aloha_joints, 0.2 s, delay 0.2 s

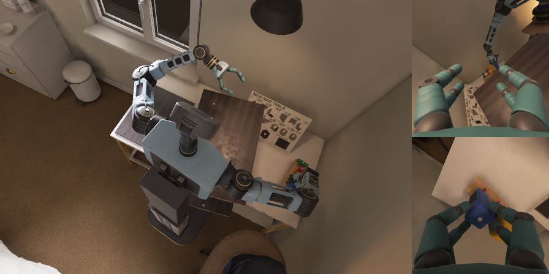R joints 77 72 -121 75 97 -44 -42, 409 -518 962, 4 -2 -100, 71 70 1, 29, tips 20 -23 129, 19 23 130, -19 24 131, -19 -25 130. L joints 65 44 -46 103 124 -63 14, 466 17 1418, -4 -95 -32, -84 20 -50, 62, tips 18 39 131, 19 -39 131, -19 -38 131, -19 39 131. Torso joints 939. Base. Camera -256 -200 2448, 37 16 -91, 56 -82 8
[1.130, 0.770, -0.810, 1.790, 2.167, -1.102, 0.250, 0.56, 0.018, 0.039, 0.131, 0.019, -0.039, 0.131, -0.019, -0.038, 0.131, -0.019, 0.039, 0.131, 1.345, 1.256, -2.118, 1.314, 1.688, -0.775, -0.732, 0.26, 0.020, -0.023, 0.129, 0.019, 0.023, 0.130, -0.019, 0.024, 0.131, -0.019, -0.025, 0.130, 0.939, 0.000, 0.000, 0.000]

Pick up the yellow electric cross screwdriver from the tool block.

[1.129, 0.770, -0.810, 1.790, 2.166, -1.102, 0.250, 0.56, 0.018, 0.040, 0.131, 0.019, -0.039, 0.131, -0.019, -0.039, 0.131, -0.019, 0.040, 0.131, 1.433, 1.347, -2.089, 1.421, 1.616, -0.880, -0.698, 0.45, 0.019, -0.033, 0.131, 0.019, 0.033, 0.131, -0.019, 0.034, 0.131, -0.019, -0.033, 0.131, 0.939, 0.000, 0.000, 0.000]
